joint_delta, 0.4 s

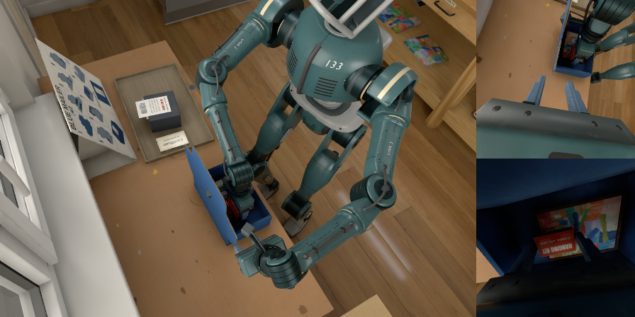R joints 85 -5 -109 64 94 -71 84, 472 75 36, -1 0 -100, -26 -97 0, 77. L joints 85 30 -73 39 112 -99 -92, 597 228 219, -14 -57 -81, -97 25 -1, 40. Torso joints 401. Base. Camera 880 406 1156, -40 -35 -85, -72 69 6

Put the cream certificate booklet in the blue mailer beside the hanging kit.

R606602537665540446482533 L504499500499500496502500 T496 B500500500
